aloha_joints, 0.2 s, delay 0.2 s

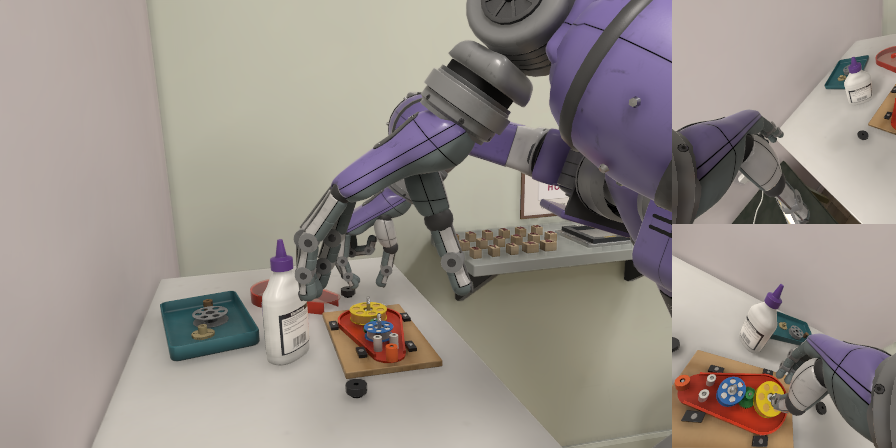R joints 141 39 -96 131 -111 91 -80, 460 -79 983, 0 1 -100, 99 -15 0, 24, tips 15 27 125, 24 66 126, 7 66 125, -10 41 66. L joints -43 105 112 117 91 -89 32, 458 285 1108, 0 0 -100, -98 20 0, 96, tips 15 12 123, 21 -106 124, 4 -106 125, -13 -107 122. Torso joints 348. Base. Camera 491 721 1261, 1 -97 -23, -100 0 -5
[-0.750, 1.829, 1.961, 2.050, 1.590, -1.560, 0.561, 1.00, 0.015, 0.012, 0.123, 0.021, -0.106, 0.124, 0.004, -0.106, 0.125, -0.013, -0.107, 0.122, 2.468, 0.685, -1.675, 2.280, -1.939, 1.589, -1.396, 0.25, 0.015, 0.027, 0.125, 0.024, 0.066, 0.126, 0.007, 0.066, 0.125, -0.010, 0.041, 0.066, 0.348, 0.000, 0.000, 0.000]

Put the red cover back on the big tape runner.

[-0.750, 1.830, 1.961, 2.050, 1.589, -1.561, 0.561, 1.00, 0.015, 0.012, 0.123, 0.021, -0.106, 0.124, 0.004, -0.106, 0.125, -0.013, -0.107, 0.122, 2.436, 0.822, -1.716, 2.087, -1.993, 1.583, -1.498, 0.25, 0.015, 0.027, 0.125, 0.024, 0.067, 0.126, 0.007, 0.067, 0.125, -0.010, 0.041, 0.065, 0.348, 0.000, 0.000, 0.000]
